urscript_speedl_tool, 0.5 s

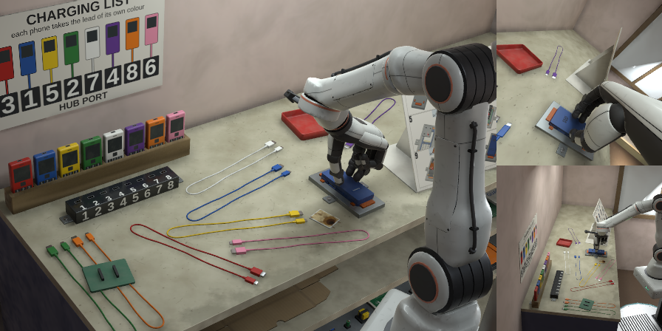R 320 1085 1565, 2 100 2, 79 -3 61, 24, tips 21 44 176, 34 89 178, 9 89 178, -14 57 94, -30 56 84. Camera 1139, 5 57 82, 100 -8 0

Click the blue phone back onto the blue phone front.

speedl(in_tool([-0.001, -0.001, 0.031, 0.00, 0.00, 0.00]), a=5)
rq_move(210)
set_thumb([0.000, 0.000, 0.000])
set_index([0.000, 0.000, 0.000])
set_middle([0.000, 0.000, 0.000])
set_ring([0.000, 0.000, 0.000])
set_little([0.000, 0.000, 0.000])
